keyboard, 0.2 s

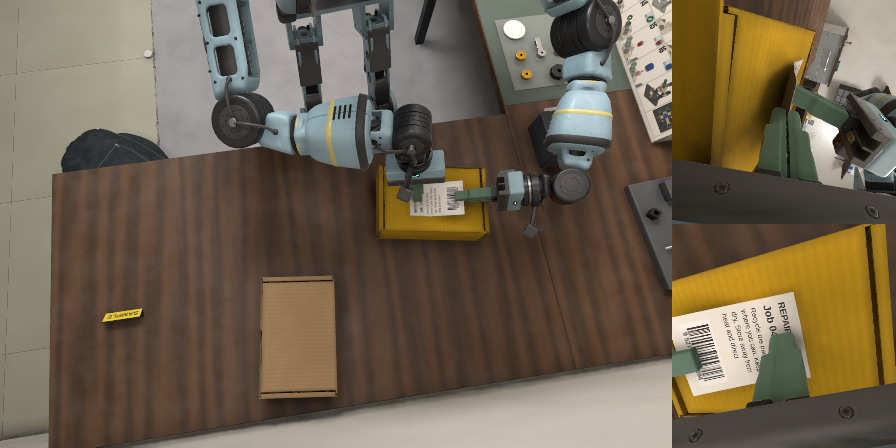R 183 921 317, 21 95 -24, -98 21 0, 0. L 273 915 312, -95 30 0, -30 -95 2, 0. Base. Camera 1008, 1 96 26, 100 -1 0

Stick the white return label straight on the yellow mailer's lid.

L> r1 z12
